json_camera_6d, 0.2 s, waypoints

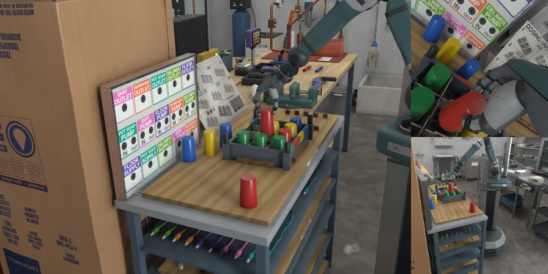R 228 -100 1572, 5 93 38, -81 -18 56, 40, tips 15 19 125, 24 74 126, 6 74 125. Base. Camera 689, -5 -93 -37
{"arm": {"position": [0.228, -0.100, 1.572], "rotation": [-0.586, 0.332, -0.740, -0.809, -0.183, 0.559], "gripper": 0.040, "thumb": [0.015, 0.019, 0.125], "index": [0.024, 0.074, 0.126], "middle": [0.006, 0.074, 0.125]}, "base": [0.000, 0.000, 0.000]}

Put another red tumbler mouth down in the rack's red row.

{"arm": {"position": [0.230, -0.074, 1.580], "rotation": [-0.593, 0.325, -0.737, -0.803, -0.179, 0.568], "gripper": 0.025, "thumb": [0.016, 0.028, 0.122], "index": [0.023, 0.069, 0.125], "middle": [0.006, 0.068, 0.124]}, "base": [0.000, 0.000, 0.000]}
